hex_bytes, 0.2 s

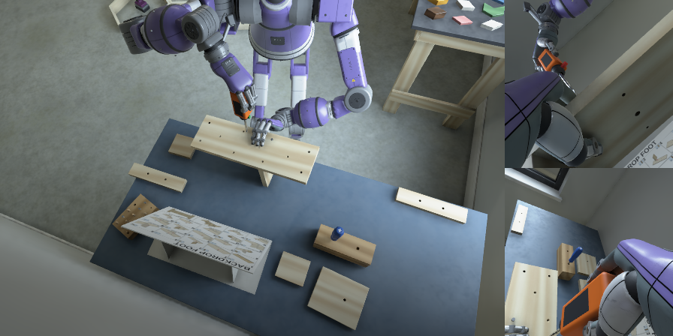R -80 741 549, 3 100 -5, 65 -6 -76, 34, tips 1 21 122, 19 68 125, 6 73 126, -13 73 121. L -65 1022 557, -37 1 -93, 23 97 -8, 12, tips 15 -33 124, 21 -61 125, 3 -58 125, -12 -56 123. Base. Camera 1194, -7 91 41, 100 8 0

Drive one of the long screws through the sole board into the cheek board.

9A688794E7B3807635CE2800800800800800800800800800800800800800800800800800800FFF8008008008008008008008008007F98127F7800800800
